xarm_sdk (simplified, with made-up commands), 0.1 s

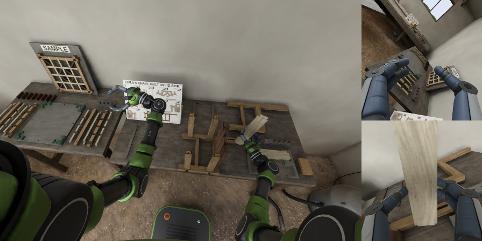R 617 -334 973, 96 -6 -26, -14 -95 -29, 53, tips 0 -35 144, 12 36 146, -12 36 146. L 566 418 1212, -18 97 -16, 69 24 68, 51, tips 0 35 145, 12 -34 146, -12 -34 146. Base. Head 8 55. Camera 105 9 1770, 56 8 -82, 14 -99 0
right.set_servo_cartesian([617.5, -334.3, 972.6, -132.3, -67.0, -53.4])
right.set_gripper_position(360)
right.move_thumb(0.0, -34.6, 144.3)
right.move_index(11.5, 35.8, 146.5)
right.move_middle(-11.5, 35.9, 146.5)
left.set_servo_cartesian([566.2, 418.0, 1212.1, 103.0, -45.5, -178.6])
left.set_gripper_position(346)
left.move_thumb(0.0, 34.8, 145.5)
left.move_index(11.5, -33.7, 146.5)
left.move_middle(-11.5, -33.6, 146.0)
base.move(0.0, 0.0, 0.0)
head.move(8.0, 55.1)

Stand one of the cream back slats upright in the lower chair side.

right.set_servo_cartesian([626.6, -303.3, 972.7, -126.4, -78.0, -55.5])
right.set_gripper_position(259)
right.move_thumb(0.0, -2.9, 133.5)
right.move_index(11.5, 8.6, 139.5)
right.move_middle(-11.5, 8.8, 139.5)
left.set_servo_cartesian([566.1, 417.9, 1212.2, 103.0, -45.5, -178.6])
left.set_gripper_position(350)
left.move_index(11.5, -34.0, 146.5)
left.move_middle(-11.5, -33.9, 146.0)
base.move(0.2, 0.1, 0.0)
